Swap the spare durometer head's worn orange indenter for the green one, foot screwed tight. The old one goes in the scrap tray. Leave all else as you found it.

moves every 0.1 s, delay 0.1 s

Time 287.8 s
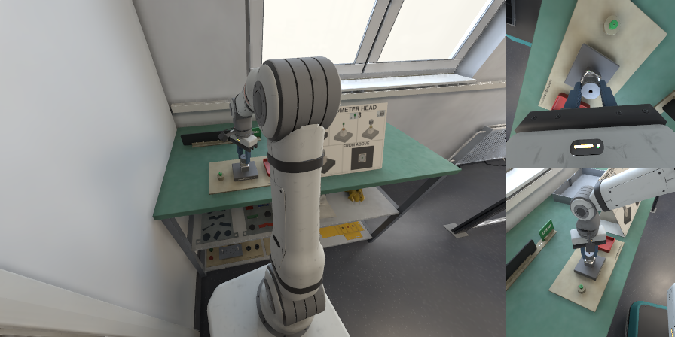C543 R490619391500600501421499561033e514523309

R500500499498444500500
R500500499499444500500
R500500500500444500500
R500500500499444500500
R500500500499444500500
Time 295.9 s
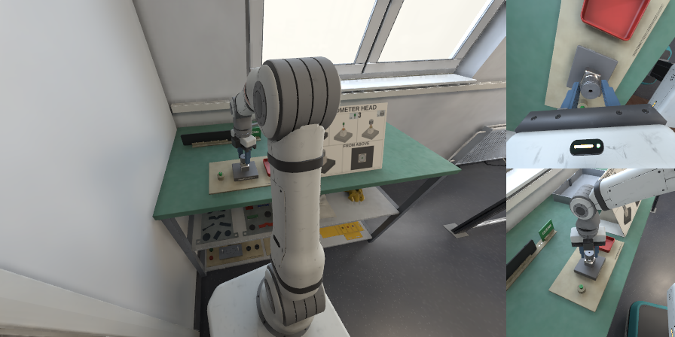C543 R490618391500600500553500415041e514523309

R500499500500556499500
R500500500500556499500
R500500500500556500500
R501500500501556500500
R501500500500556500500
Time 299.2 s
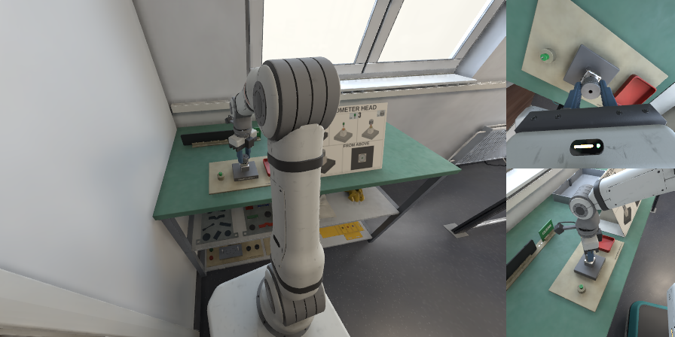C543 R490618391500600500565500576033e514523310

R500500499499445500500
R500500500499444500500
R500500500499444500500
R500500500499444500500
R500500500499444500500
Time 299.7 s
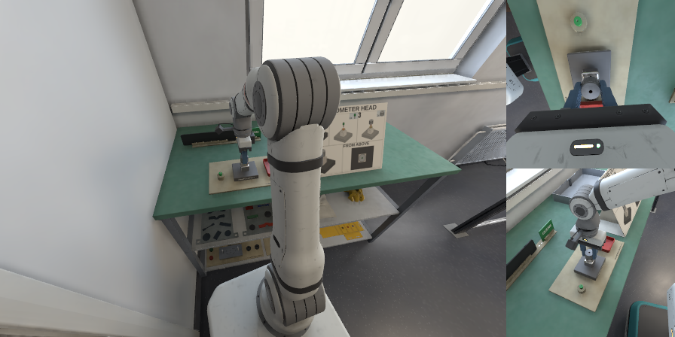C543 R490618391500600500470500595033e514523310

R500500500499444500500
R500500500499443500500
R500500500499443500500
R500500500499444500500
R500500500499444500500
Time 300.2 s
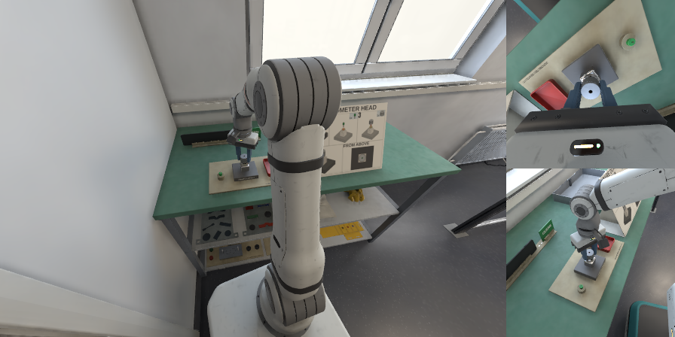C543 R490618391500600501402500521033e514523309

R500500500499444500500
R500500500499444500500
R500500500499444500500
R500500500499444500500
R500500500499444500500
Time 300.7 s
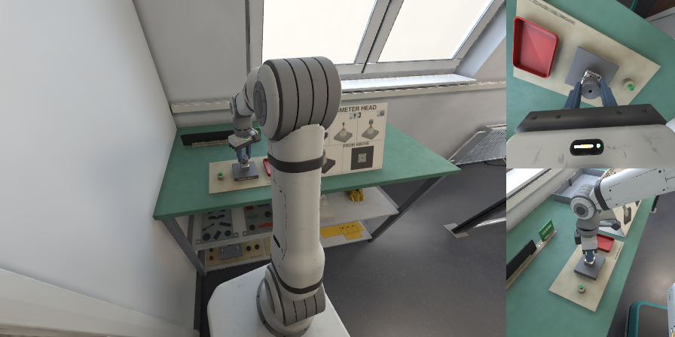C543 R490618391500600500440500420033e514523309

R500500500499443500500
R500500500499443500500
R500500500499444500500
R500500500499444500500
R500500500499444500500
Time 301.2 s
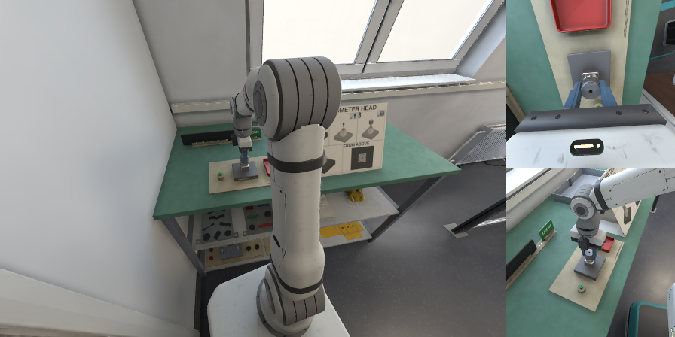C543 R490618391500600501529501404033e514523309

R500500499499444500500
R500500499499449500510
R500500499499468500507
R500500499499488500500
hold
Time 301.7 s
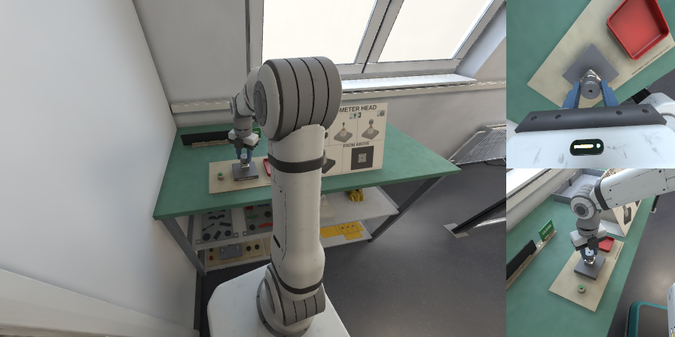C543 R490618391500600500589501455041e514523309

R500499500500503500500
R500499500500517500500
R500500500500532500500
R500500500500545499500
R500500500500553499500
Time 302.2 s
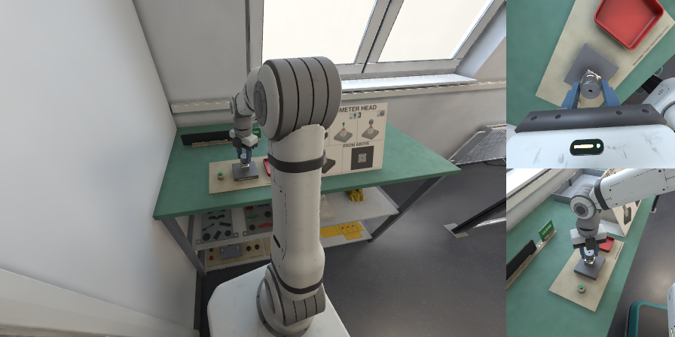C543 R490618391499600500570500429040e514523309

R500500500500556500500
R500500500500556500500
R500500500500556500500
R500500500501556499500
R500499500500556499500
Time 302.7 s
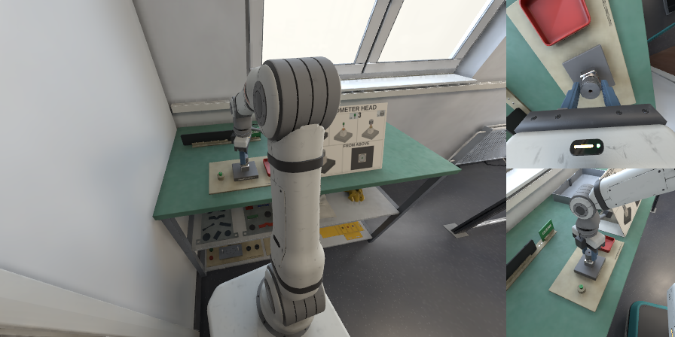C543 R490618391500600500465500406040e514523309

R500499500500556500500
R500500500500556500500
R500500500501556500500
R500500500501556500500
R500500500500556500500
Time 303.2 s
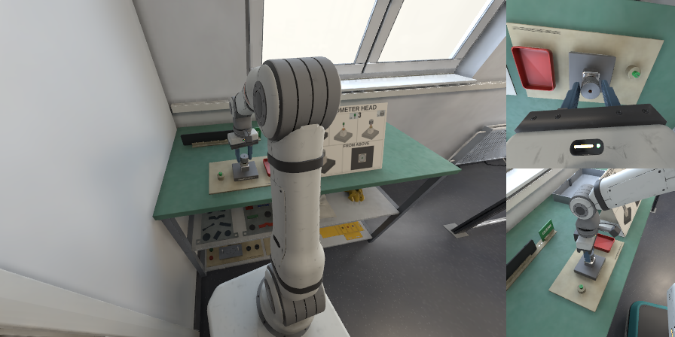C543 R490618391500600501401500483040e514523309

R501500500500557500500
R500500500500557500500
R500499499500556500500
R500500500500556500500
R500500500500556499500
